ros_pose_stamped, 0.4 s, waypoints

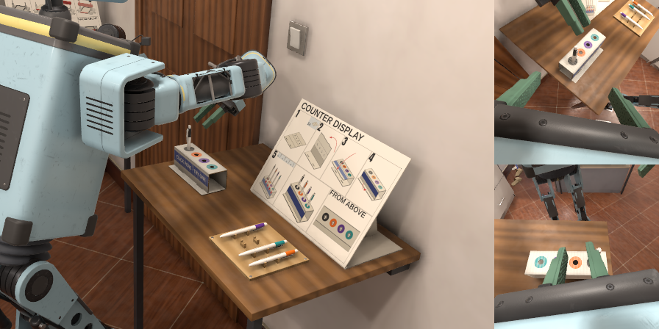R 501 -139 168, -74 32 -59, 28 95 16, 30. L 484 30 210, 4 -70 -71, -100 -5 -1, 110. Base. Camera -889 -1028 849, 79 42 -44, 50 -86 8
right_pose: {position: {x: 0.5010, y: -0.1388, z: 0.1675}, orientation: {x: -0.095, y: -0.888, z: -0.135, w: 0.430}}
right_gripper: {position: 0.0305}
left_pose: {position: {x: 0.4837, y: 0.0302, z: 0.2101}, orientation: {x: 0.668, y: -0.640, z: 0.277, w: 0.260}}
left_gripper: {position: 0.1099}
base: {forward: 0.0000, left: 0.0000, turn_left: 0.000}

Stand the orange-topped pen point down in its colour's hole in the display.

right_pose: {position: {x: 0.4307, y: -0.2153, z: 0.1698}, orientation: {x: 0.176, y: -0.885, z: -0.215, w: 0.375}}
left_pose: {position: {x: 0.4830, y: 0.0298, z: 0.2102}, orientation: {x: 0.668, y: -0.640, z: 0.277, w: 0.259}}
base: {forward: -0.0001, left: -0.0001, turn_left: 0.000}
